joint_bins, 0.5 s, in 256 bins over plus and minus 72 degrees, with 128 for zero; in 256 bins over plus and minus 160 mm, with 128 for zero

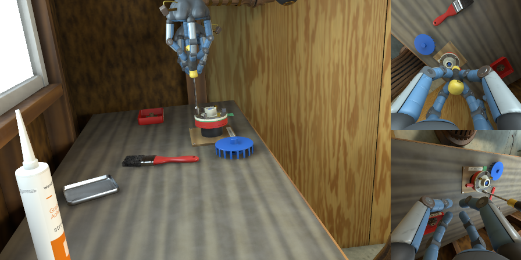R joints 80 70 -85 87 95 -87 -33, 632 -531 1145, 5 42 -90, 77 57 31, 30, tips 0 -25 179, 24 0 179, 0 25 179, -25 0 179. L joints -18 88 -91 53 89 -88 -111, 671 -320 1225, 0 0 -100, 100 -4 0, 25, tips 0 23 177, 24 1 178, 0 -22 177, -24 0 178. Torso joints 566. Base. Camera 863 868 1383, -14 -94 -32, -98 18 -9

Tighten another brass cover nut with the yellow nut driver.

128 128 128 128 128 128 128 39 128 128 128 128 128 128 128 128 128 128 128 128 128 128 128 128 128 128 41 34 128 138 133 146 128 137 127 114 135 109 128 138 127 128 128 128
